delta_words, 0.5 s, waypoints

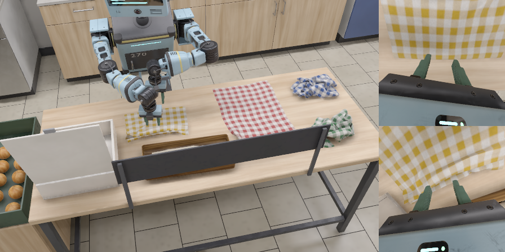R -233 1304 1308, 1 99 13, 100 0 -6, 50. L -220 1306 1479, 1 99 -14, -100 2 5, 50. Base. Camera 1386, -2 71 70, 100 3 0

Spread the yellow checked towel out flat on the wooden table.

R left 75 up 8 near 16 tipnear 6 cw 32 tipleft 1 L right 105 up 9 near 55 tipaway 7 cw 32 tipright 2 B500500500
